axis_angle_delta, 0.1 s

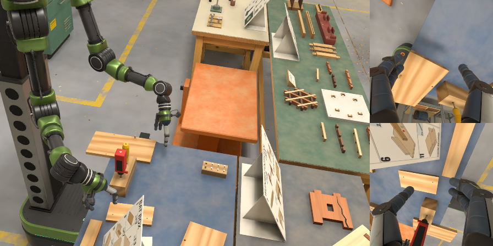R 415 -495 942, 21 7 -98, -94 -28 -22, 70, tips 0 -44 146, 12 43 147, -12 43 147. L 541 7 882, -4 -9 -100, 48 -87 6, 112, tips 0 65 146, 12 -64 146, -12 -64 146. Base. Camera 758 -1344 2108, -6 77 -64, 98 16 9

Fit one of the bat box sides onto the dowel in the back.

right position: -2.3 -5.9 -3.3; rotation: 0.06 0.54 -0.84 10.7; gripper: 7.0; thumb: 0.0 0.0 0.0; index: 0.0 0.0 0.0; middle: 0.0 0.0 0.0
left position: 0.0 0.0 -0.1; gripper: 11.2; thumb: 0.0 0.0 0.0; index: 0.0 0.0 0.0; middle: 0.0 0.0 0.0
base: 0.0 0.0 0.0
